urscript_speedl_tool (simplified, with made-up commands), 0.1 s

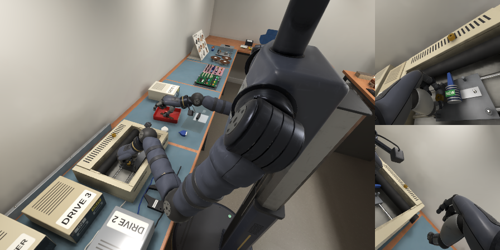R -98 584 805, -56 82 11, -83 -56 -2, 32, tips 15 14 124, 15 79 125, 6 43 74, -10 41 66, -21 39 59. L -216 703 541, 0 100 0, 100 0 0, 4, tips 11 -32 125, 22 -56 125, 6 -45 70, -10 -40 63, -21 -40 57. Base. Camera 764, 6 63 77, 100 -10 0

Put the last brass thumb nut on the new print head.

right: speedl(in_tool([0.000, 0.000, 0.000, 0.00, 0.00, 0.00]), a=5)
right: rq_move(170)
right: set_thumb([0.000, 0.000, 0.000])
right: set_index([0.000, 0.000, 0.000])
right: set_middle([0.000, 0.000, 0.000])
right: set_ring([0.000, 0.000, 0.000])
right: set_little([0.000, 0.000, 0.000])
left: speedl(in_tool([0.000, 0.000, 0.000, 0.00, 0.00, 0.00]), a=5)
left: rq_move(255)
left: set_thumb([0.000, 0.000, 0.000])
left: set_index([0.000, 0.000, 0.000])
left: set_middle([0.000, 0.000, 0.000])
left: set_ring([0.000, 0.000, 0.000])
left: set_little([0.000, 0.000, 0.000])
set_base([0.000, 0.000, 0.00])
